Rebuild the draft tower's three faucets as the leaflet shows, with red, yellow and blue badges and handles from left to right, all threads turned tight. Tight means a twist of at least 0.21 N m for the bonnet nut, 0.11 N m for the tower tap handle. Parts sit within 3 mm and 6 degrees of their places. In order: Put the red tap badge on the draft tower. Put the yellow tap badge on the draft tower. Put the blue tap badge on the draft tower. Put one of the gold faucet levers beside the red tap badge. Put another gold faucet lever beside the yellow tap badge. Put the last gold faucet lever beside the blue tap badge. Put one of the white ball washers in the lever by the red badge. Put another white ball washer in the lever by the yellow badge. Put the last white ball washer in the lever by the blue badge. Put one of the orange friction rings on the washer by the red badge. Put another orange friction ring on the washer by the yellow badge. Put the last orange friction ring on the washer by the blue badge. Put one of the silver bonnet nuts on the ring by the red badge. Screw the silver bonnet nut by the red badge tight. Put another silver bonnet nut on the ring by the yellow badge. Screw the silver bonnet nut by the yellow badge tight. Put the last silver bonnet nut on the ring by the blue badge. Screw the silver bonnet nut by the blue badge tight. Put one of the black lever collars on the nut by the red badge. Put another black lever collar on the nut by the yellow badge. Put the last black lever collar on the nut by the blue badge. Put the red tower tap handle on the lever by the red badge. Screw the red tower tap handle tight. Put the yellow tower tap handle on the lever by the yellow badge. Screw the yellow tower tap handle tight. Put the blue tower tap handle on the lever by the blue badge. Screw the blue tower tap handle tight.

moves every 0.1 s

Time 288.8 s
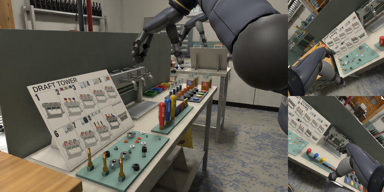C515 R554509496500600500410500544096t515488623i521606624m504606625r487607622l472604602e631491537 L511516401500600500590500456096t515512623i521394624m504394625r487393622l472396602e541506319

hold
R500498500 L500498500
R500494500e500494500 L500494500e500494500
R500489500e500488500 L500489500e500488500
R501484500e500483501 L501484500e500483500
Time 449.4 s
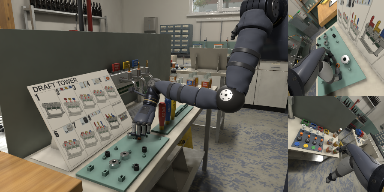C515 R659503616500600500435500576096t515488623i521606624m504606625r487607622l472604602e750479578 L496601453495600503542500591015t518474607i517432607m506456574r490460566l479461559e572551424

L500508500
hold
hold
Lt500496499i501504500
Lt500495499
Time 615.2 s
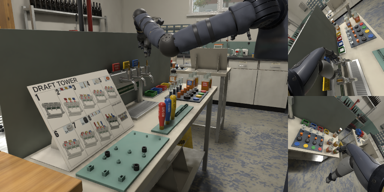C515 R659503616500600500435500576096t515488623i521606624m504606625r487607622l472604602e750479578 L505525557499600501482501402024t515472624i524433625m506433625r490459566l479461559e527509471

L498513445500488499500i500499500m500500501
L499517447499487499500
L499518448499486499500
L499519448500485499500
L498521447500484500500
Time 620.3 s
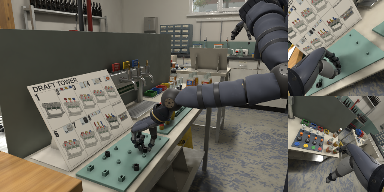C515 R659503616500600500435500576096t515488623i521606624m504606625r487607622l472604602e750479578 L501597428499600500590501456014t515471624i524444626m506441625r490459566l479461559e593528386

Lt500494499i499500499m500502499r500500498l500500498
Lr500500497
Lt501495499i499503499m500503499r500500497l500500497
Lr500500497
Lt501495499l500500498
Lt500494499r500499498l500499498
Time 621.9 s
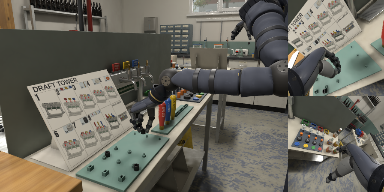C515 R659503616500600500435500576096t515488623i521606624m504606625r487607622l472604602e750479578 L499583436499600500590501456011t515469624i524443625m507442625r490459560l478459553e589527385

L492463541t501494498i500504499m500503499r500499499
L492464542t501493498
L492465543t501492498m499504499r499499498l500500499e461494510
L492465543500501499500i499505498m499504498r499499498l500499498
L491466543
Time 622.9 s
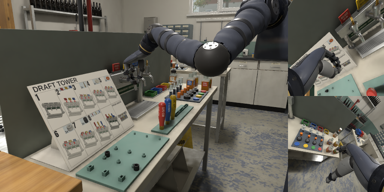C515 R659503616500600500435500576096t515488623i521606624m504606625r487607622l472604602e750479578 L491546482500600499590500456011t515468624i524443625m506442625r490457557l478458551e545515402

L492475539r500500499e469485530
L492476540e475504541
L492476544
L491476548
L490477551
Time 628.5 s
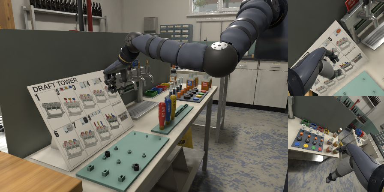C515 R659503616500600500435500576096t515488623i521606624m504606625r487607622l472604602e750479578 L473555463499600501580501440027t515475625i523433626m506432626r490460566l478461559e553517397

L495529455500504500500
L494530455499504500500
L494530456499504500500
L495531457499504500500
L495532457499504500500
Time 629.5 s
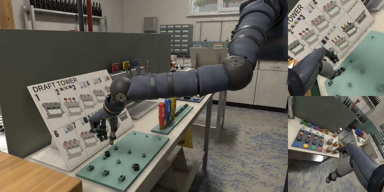C515 R659503616500600500435500576096t515488623i521606624m504606625r487607622l472604602e750479578 L469587421500600500573500431027t515475625i523433626m506432626r490460566l478461559e562525396

L499510494
hold
hold
hold
L500505500
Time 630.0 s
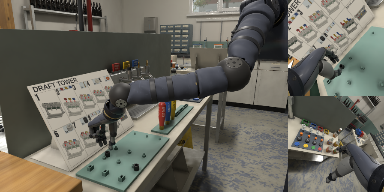C515 R659503616500600500435500576096t515488623i521606624m504606625r487607622l472604602e750479578 L468590419500600500573500431027t515475625i523433626m506432626r490460566l478461559e561526397

L500512501500501500500
L500515501
L500514501
L501511500
L501507500
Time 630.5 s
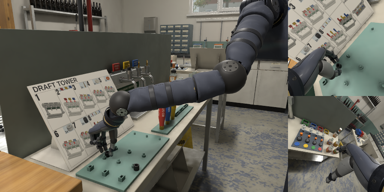C515 R659503616500600500435500576096t515488623i521606624m504606625r487607622l472604602e750479578 L468596420500600500572500431027t515475625i523433626m506432626r490460566l478461559e560529400

hold
L500501500
Lt500495500i500505500m500505500
Lt500494500i500506500m500506500
Lt500494500i500506500m500506500
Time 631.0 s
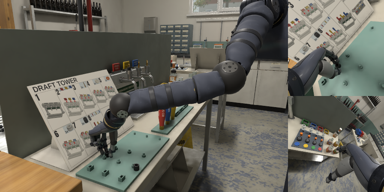C515 R659503616500600500435500576096t515488623i521606624m504606625r487607622l472604602e750479578 L468597419500600500572500431022t515472625i523435626m506435626r490460566l478461559e560529401

Lt500495500i500506500m500506500
Lt500495500i500506500m500506500
Lt500499500i500507500m500506500
Lt501495499i500502499m500502499
Lt501490497i499503498m500502498r500499498l500500498
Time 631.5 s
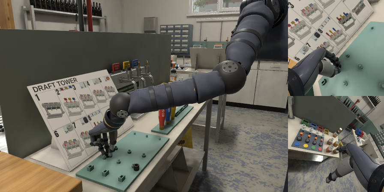C515 R659503616500600500435500576096t515488623i521606624m504606625r487607622l472604602e750479578 L468597420500600500572500431012t515469625i524443627m506442627r490460566l478461559e560529401

Lt501488496m500502497r500500497l501500497
Lt501488496i499506498m500505497r500500497
Lt501490497m500506498r500500497l501499497
Lr500500497
Lr500500497l500500498
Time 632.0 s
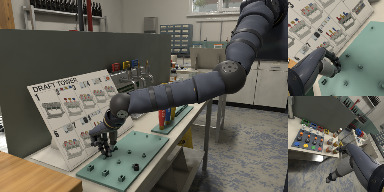C515 R659503616500600500435500576096t515488623i521606624m504606625r487607622l472604602e750479578 L468597419500600500572500431010t515466624i524442626m507441626r490460561l479460555e560529401

L500499500r500499497l500500498
L500496500
L500492500r500499497l500499498
L500490500
L500488500
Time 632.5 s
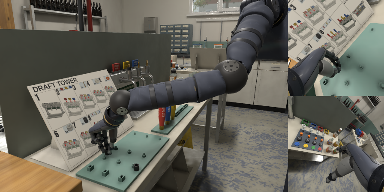C515 R659503616500600500435500576096t515488623i521606624m504606625r487607622l472604602e750479578 L468594420500600500572500431010t515466624i524442626m507441626r490459557l478459552e560528399

L500485503r499499499l500499499
L501481507
L503474516500499500500
L505467525500498500500
L507464533500498500500
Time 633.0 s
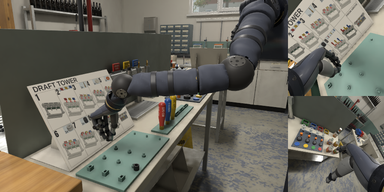C515 R659503616500600500435500576096t515488623i521606624m504606625r487607622l472604602e750479578 L470582426500600500573500432010t515466624i524442626m507441626r490458556l478458551e563524395

L508463538500498500500
L508465541500497499500e496489494
L508466543500497499500e492489497
L508468544501497500500e489490500
L508469544501497500500e487491503
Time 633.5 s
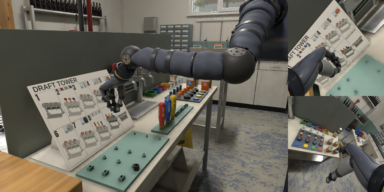C515 R659503616500600500435500576096t515488623i521606624m504606625r487607622l472604602e750479578 L474564448500600499576500436010t515466624i524442626m507441626r490458556l478458551e560519392

L508470545500497500500
L509470546500496500500
L509471546501496499500
L509473546501496499500
L509474547501496500500
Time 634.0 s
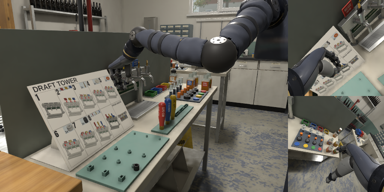C515 R659503616500600500435500576096t515488623i521606624m504606625r487607622l472604602e750479578 L479548472500600500581500441010t515466624i524442626m507441626r490458556l478458551e549512397

L509474548500496500500
L508477544500497500500
L507480538501497500500
L507482538501497500500e483515534
L508481544501497500500e483528547
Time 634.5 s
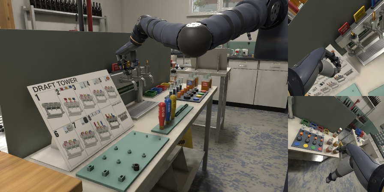C515 R659503616500600500435500576096t515488623i521606624m504606625r487607622l472604602e750479578 L483537495500600499584500446010t515466624i524442626m507441626r490458556l478458551e535506409

L509480550501497500500
L509480552500496500500
L510481553500497500500
L511483553500497500500
L511486552500497501500
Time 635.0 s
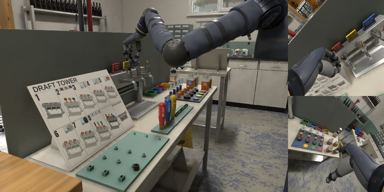C515 R659503616500600500435500576096t515488623i521606624m504606625r487607622l472604602e750479578 L488527522500600500588499452010t515466624i524442626m507441626r490458556l478458551e528515440

L510490552501497501500
L510496551501498500500
L509502548500498500500
L508505540
L506506529
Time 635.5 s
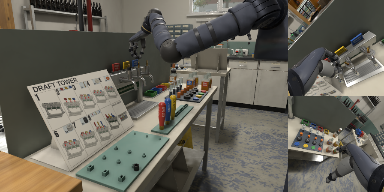C515 R659503616500600500435500576096t515488623i521606624m504606625r487607622l472604602e750479578 L493525548500600499589500455010t515466624i524442626m507441626r490458556l478458551e528515467

L503505517
L501503506
hold
hold
hold
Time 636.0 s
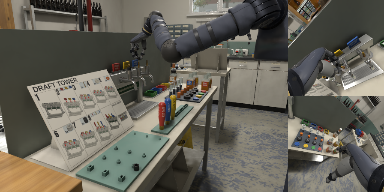C515 R659503616500600500435500576096t515488623i521606624m504606625r487607622l472604602e750479578 L494527552500600500589500455010t515466624i524442626m507441626r490458556l478458551e529515470

hold
L500503500501500501500
L500507499
L500508498501500501500
L499507499
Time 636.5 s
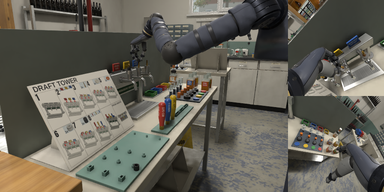C515 R659503616500600500435500576096t515488623i521606624m504606625r487607622l472604602e750479578 L494529552498600501589502455010t515466624i524442626m507441626r490458556l478458551e530516469

L500509500t502490498i498507498r500499500
L500512500
L500514500
L500514500
L500511499
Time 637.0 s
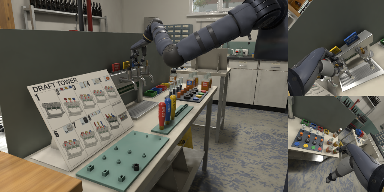C515 R659503616500600500435500576096t515488623i521606624m504606625r487607622l472604602e750479578 L494536552498600501589502455010t516467625i524442626m507442626r490457556l478458551e531519467

L500507500t501492498i499505499m500503499
L500503500t500497499i500502499m500501499
Lt500501500i500499500m500499500
Lt500502500i500498500m500498500
Lt500503500i500497500m500497500
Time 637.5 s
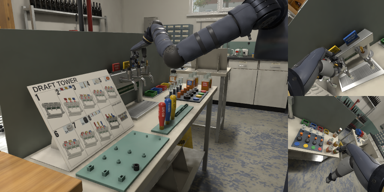C515 R659503616500600500435500576096t515488623i521606624m504606625r487607622l472604602e750479578 L494537552498600501589502455014t516469625i524440626m507440626r490457556l478458551e531520467

Lt500504500i500496500m500496500
Lt500506500i500492500m500493500r500501502l501502502
Lt500504499i500494499r500502506l501503503
Lt500501499r500501504l500502505
hold
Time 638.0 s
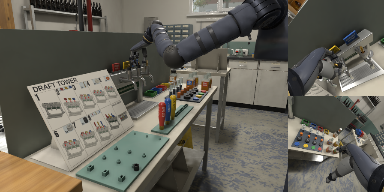C515 R659503616500600500435500576096t515488623i521606624m504606625r487607622l472604602e750479578 L494537552498600501589502455027t516474624i524433625m507433626r490459561l478461555e531520467

Lr500500502l501500502
Ll501500502
Lr500500502
Lr500500502l500500502
Lr500500502
L500499500l500500502
L500492500r500501501
L500484500r500501501
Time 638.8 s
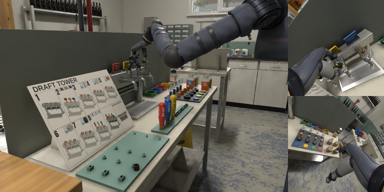C515 R659503616500600500435500576096t515488623i521606624m504606625r487607622l472604602e750479578 L494537552498600501589502455027t516474624i524432625m507433626r490459565l478461559e531520467

L500478499r500501501
L500476495500499500500e494488501
L500477482500497500500
L501481467500495500500
L501492453500493499500
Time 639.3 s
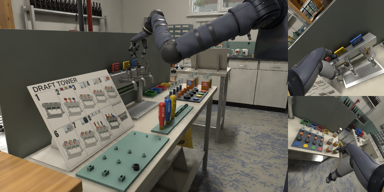C515 R659503616500600500435500576096t515488623i521606624m504606625r487607622l472604602e750479578 L494525547498600501591502458027t516474624i524432625m507433626r490460566l478461560e528515464

L500502446500492499500
L500510444499490499500
L500514445499489500500
L500516446500487500500
L501518446500487499500e509497448
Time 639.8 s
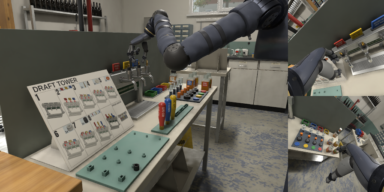C515 R659503616500600500435500576096t515488623i521606624m504606625r487607622l472604602e750479578 L494528519498600501597502474027t516474624i524432625m507433626r490460566l478461560e530518438

L501519446499486499500
L500520447499485499500
L500522448500485499500
L500523448500485500500
L501522448499485500500
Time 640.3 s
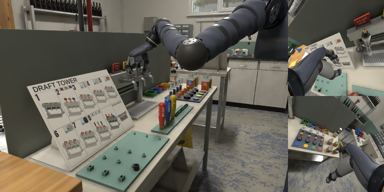C515 R659503616500600500435500576096t515488623i521606624m504606625r487607622l472604602e750479578 L494539491499600502600501501027t516474624i524432625m507433626r490460566l478461560e538513411

L501522448499484499500
L501524449499484499500
L500526449499484499500
L500526449499484500500
L501526448499484500500
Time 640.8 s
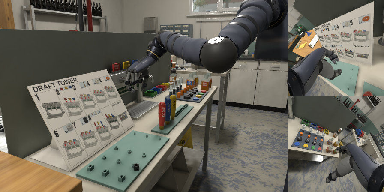C515 R659503616500600500435500576096t515488623i521606624m504606625r487607622l472604602e750479578 L494553461499600501595501532027t516474624i524432625m507433626r490460566l478461560e552514395

L501527448499485500500
L501527449499485499500
L501528450499485499500
L501528450499486500500e529508490
L501528450499487500500e527505490
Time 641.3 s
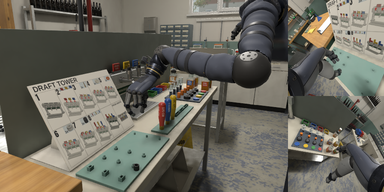C515 R659503616500600500435500576096t515488623i521606624m504606625r487607622l472604602e750479578 L494567434500600501582500557027t516474624i524432625m507433626r490460566l478461560e571522388

L500528451499488500500e525505493
L500529452500489500500e523506495
L501529452500490500500e520505496
L501528455499491500500e517505498
L501526461499493500500e512504500
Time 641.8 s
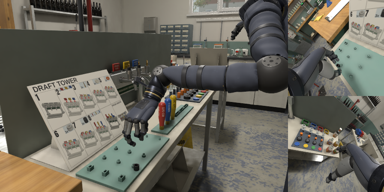C515 R659503616500600500435500576096t515488623i521606624m504606625r487607622l472604602e750479578 L494582408500600500570500572027t516474624i524432625m507433626r490460566l478461560e582525385

L500522472500496501500e508503500
L500516482500498501500
L500508492
hold
hold
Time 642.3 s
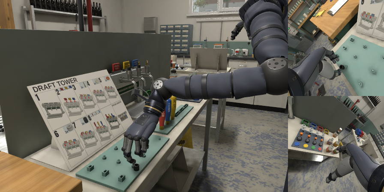C515 R659503616500600500435500576096t515488623i521606624m504606625r487607622l472604602e750479578 L494589399500600500567500574027t516474624i524432625m507433626r490460566l478461560e584525385

L500506501
L500513501
L500516501500500499500
L500515501
L500511501
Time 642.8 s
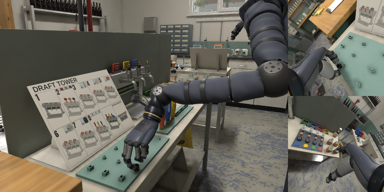C515 R659503616500600500435500576096t515488623i521606624m504606625r487607622l472604602e750479578 L494595400500600500567500574027t516474624i524432625m507433626r490460566l478461560e584528387

L501507500
L501503500
L500501500
hold
Lt499496500i500503500m500505499
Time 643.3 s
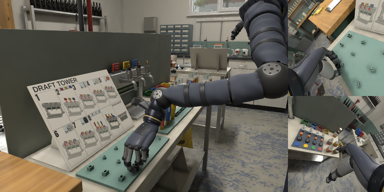C515 R659503616500600500435500576096t515488623i521606624m504606625r487607622l472604602e750479578 L495597400500600500567500574026t516474624i524432625m507433626r490460566l478461560e584529388

L500500500i500504500m500506499
Lt500496500i500504500m500506500
Lt500496500i500504500m500505500
Lt500496500i500504500m500505500
Lt500496500i500504500m500505500
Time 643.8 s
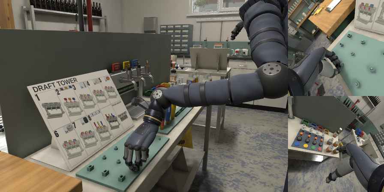C515 R659503616500600500435500576096t515488623i521606624m504606625r487607622l472604602e750479578 L495597400500600500567500574013t515468625i524439625m507441626r490460566l478461560e584529388

Lt500501500i500504500m499500500
Li500504500
Li500505500
Lt500495499i499500500m500503499
Lt501491498i499501499m500504499r500499498l501499498
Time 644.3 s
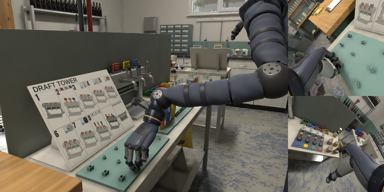C515 R659503616500600500435500576096t515488623i521606624m504606625r487607622l472604602e750479578 L495597400500600500567500574012t515469624i524442626m506442625r490460566l478461560e584529388

Lt501493498i499500499r500500497
Lt501494499i500502499r500500497l501500497
Li500503499r500500497l500500498
Lt500494499m500504498r500500497l500500498
Li499503499l500500498
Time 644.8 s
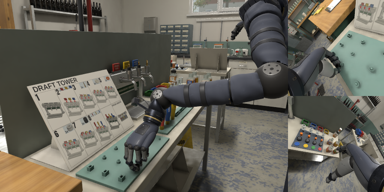C515 R659503616500600500435500576096t515488623i521606624m504606625r487607622l472604602e750479578 L495597400500600500567500574011t515468625i524442625m506442625r490460561l479460556e584529388

Lr500499498l500499498
L500499500
L500496500
L500492500
L500490500
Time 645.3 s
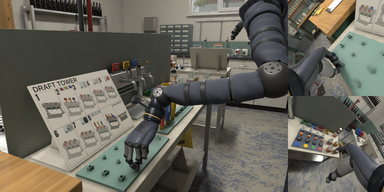C515 R659503616500600500435500576096t515488623i521606624m504606625r487607622l472604602e750479578 L494595400500600500567500574011t515468625i524442625m506442625r490459560l478459554e584528387

L500489501e499494496
L501486504e498493496
L500481509e498494496
L501476519500502500500
L502472530500505500500
